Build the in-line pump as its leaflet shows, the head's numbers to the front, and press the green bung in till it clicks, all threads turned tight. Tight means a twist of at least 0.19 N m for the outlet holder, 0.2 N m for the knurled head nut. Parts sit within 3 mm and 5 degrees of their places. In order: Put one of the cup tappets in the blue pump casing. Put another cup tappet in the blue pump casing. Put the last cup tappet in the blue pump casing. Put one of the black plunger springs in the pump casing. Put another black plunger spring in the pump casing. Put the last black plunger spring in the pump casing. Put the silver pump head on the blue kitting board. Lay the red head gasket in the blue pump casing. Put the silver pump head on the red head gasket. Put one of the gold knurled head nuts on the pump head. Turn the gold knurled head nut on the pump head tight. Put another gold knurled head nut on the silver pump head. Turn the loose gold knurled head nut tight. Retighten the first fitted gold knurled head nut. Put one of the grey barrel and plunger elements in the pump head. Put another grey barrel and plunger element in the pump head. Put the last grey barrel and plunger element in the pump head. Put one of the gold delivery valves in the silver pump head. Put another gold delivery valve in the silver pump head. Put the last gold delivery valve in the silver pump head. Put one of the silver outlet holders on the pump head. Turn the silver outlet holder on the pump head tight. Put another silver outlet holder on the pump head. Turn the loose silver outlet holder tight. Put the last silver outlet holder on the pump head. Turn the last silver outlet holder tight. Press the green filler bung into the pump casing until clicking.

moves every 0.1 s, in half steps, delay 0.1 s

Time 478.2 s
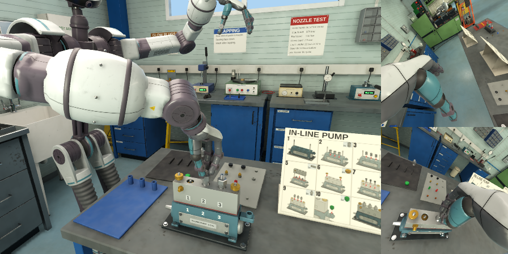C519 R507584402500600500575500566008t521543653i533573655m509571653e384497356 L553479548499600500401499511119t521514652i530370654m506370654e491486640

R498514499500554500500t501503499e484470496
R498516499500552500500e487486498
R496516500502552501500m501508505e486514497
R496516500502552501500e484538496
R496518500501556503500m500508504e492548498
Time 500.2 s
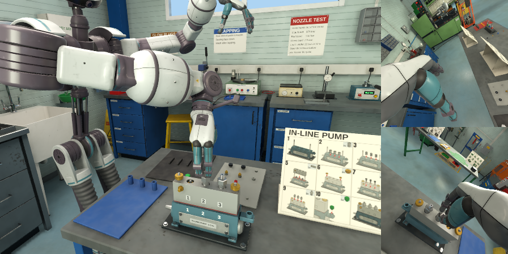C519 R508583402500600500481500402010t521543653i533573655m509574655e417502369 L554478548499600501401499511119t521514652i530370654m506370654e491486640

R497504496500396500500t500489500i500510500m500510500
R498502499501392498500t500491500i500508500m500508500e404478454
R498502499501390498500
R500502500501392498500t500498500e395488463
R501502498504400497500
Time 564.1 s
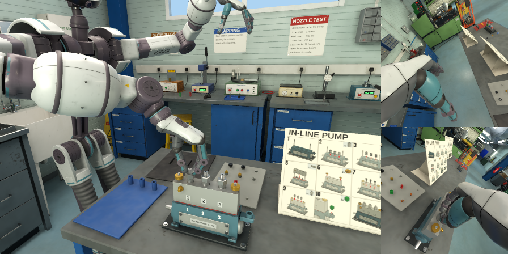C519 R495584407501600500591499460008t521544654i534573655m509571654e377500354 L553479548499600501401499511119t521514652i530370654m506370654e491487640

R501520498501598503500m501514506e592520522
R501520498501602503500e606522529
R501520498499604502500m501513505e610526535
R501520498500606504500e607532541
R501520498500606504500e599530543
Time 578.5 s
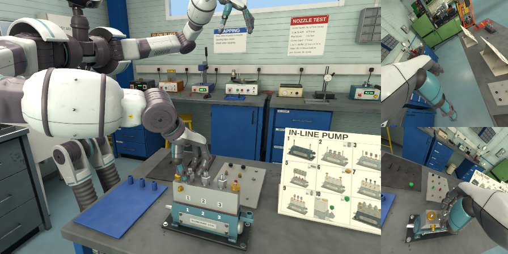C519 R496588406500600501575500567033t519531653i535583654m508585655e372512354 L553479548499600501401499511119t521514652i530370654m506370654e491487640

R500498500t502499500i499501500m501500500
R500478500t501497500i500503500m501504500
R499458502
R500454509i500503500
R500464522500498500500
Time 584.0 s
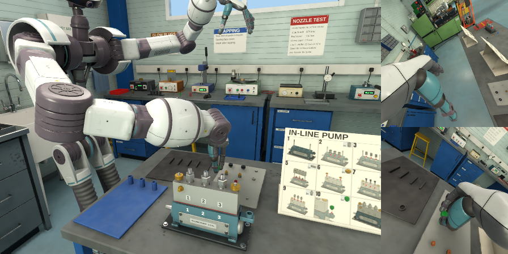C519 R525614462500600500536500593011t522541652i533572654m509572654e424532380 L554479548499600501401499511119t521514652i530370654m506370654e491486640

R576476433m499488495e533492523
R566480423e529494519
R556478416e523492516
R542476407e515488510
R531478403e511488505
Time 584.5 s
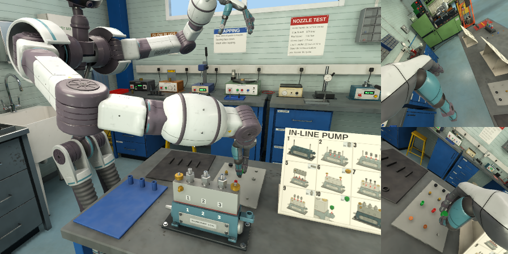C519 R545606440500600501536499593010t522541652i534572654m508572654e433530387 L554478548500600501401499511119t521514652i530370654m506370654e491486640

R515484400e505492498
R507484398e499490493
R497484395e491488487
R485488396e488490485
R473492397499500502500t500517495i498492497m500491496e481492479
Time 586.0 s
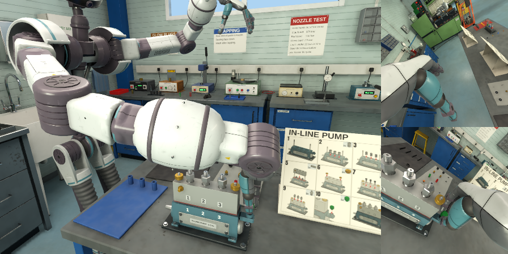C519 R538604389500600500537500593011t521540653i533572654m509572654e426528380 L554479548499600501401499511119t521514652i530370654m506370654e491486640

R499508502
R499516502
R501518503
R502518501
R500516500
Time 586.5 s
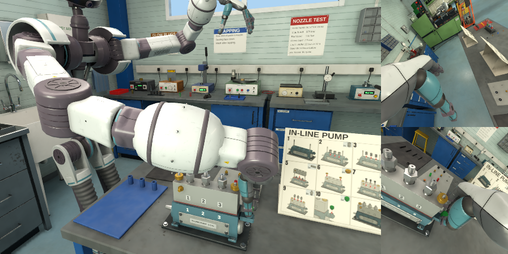C519 R539608390500600500537500593011t521541653i533571654m508572654e426530381 L554479548499600501401499511119t521514652i530370654m506370654e491486640

R498518499t501517495m500491497
R498522499t502520494i498491497m500490496
R498528499t502522492i498490496m500489495
R498530499t502523492m499488495
R500530500t503524492
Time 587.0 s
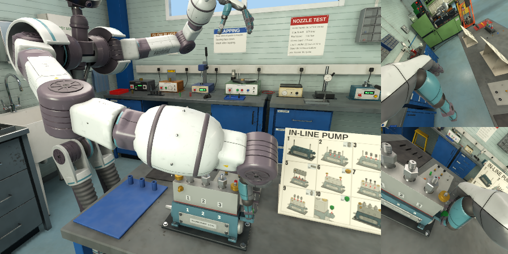C519 R538610390500600500537500593010t520541652i533571654m509572654e426531382 L553479548499600501401499511119t521514652i530370654m506370654e491486640

R498528499
R498524499
R498514499
R498506499
R498504499
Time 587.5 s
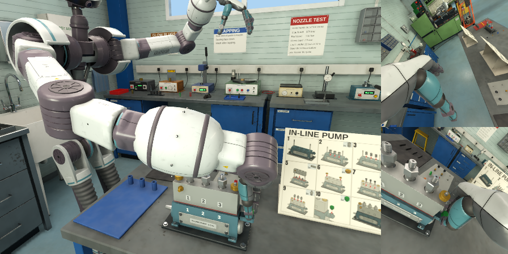C519 R538610390500600500537500593010t520541652i533571653m508572654e426531382 L554479548499600501401499511119t521514652i530370654m506370654e491487640

hold
hold
hold
R500504500t503518494i499492497m500491496
Rt501506499i500497500m500497499
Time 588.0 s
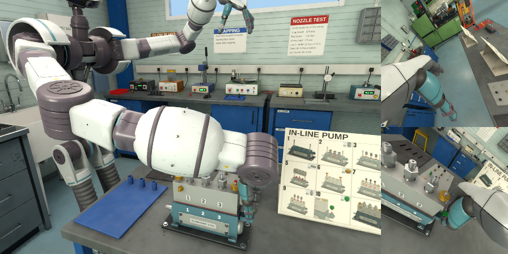C519 R538610390500600500537500593011t520541652i534571654m508572654e426531381 L553478548499600501401499511119t521514652i530370654m506370654e491486640

Rt500499500i500501500m500501500
hold
Rm500501500
Rt500500499i500501500m500501500
Rt500498500i500503500m500503500
Rt500493500i500509500m500509500
Rt501493501i499510501m501511500
R500500500t501496501i500507501m501507500
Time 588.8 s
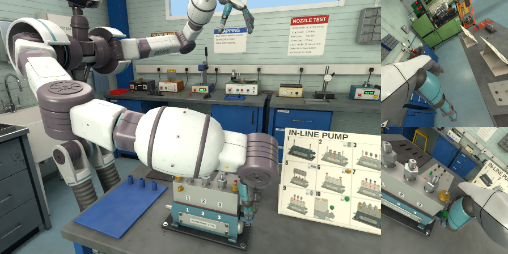C519 R538610389500600500537500593025t520534653i534579654m508580654e426531382 L553478548499600501401499511119t521514652i530370654m506370654e491486640

R500496500m501502500
R500480500t500497500i500504500m500502500e497484492
R499458502t500494500i500507500m500506500e492474485
R494430504t500491500i500510500m500509500e481464475
R483412507t501489500i500510500m500510500e471460470
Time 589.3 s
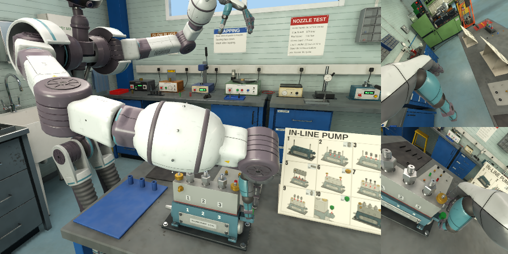C519 R538603390500600500537500593040t521528653i534589655m509589654e424526378 L554478548499600501401499511119t521514652i530370654m506370654e491486640

R471404512i500508500m500508500e457456461
R461406519t500495500e449458459
R451416522e443464458
R448416523e441464461
R448436523e446472469
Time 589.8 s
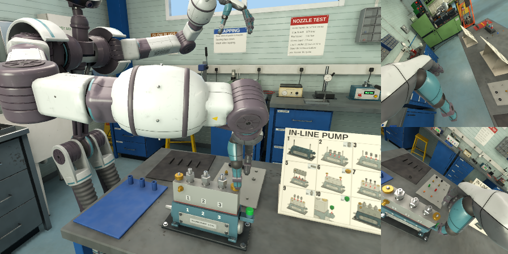C519 R528578394500600499537501593060t521518653i534598655m509598654e410515367 L553478548499600500401499511119t521514652i530370654m506370654e491487640

R455456522
R470490516
R487510507
R497514501
R500506500
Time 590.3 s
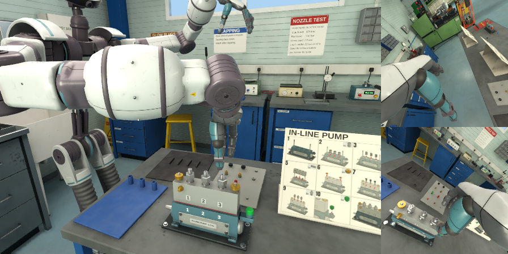C519 R520572398500600500537500593060t521518653i534598655m509598654e403513363 L553478548499600501401499511119t521514652i530370654m506370654e491487640

hold
hold
hold
hold
hold
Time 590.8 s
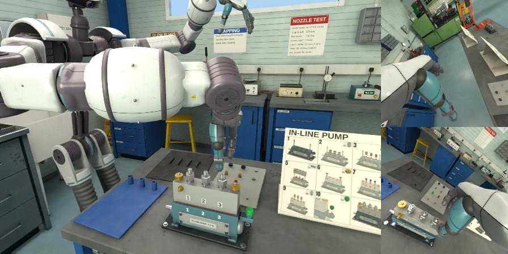C519 R520572398500600500537500593060t521518653i534598655m509598654e403513363 L553478548499600501401499511119t521514652i530370654m506370654e491486640

R502504501
hold
hold
hold
hold
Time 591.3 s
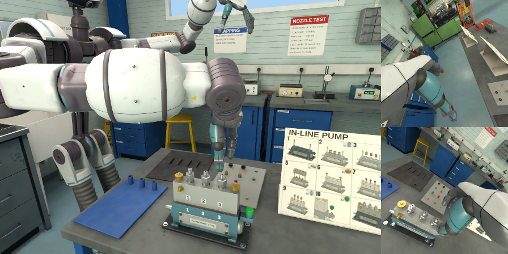C519 R520573398500600500537500593060t521518653i534598655m509598654e403513363 L553478548499600501401499511119t521514652i530370654m506370654e491486640

hold
hold
hold
hold
hold
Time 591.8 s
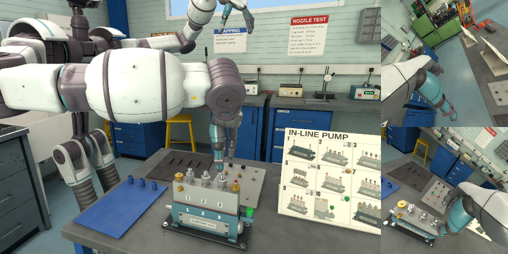C519 R520573398500600500537500593060t521518653i534598655m509598654e403513363 L553479548499600501401499511119t521514652i530370654m506370654e491486640

hold
hold
hold
hold
hold
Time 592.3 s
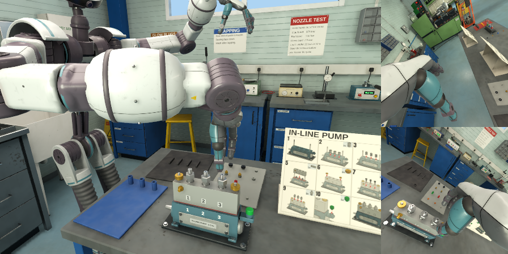C519 R520573398500600500537500593060t521518653i534598655m509598654e403513363 L553478548499600501401499511119t521514652i530370654m506370654e491486640

done
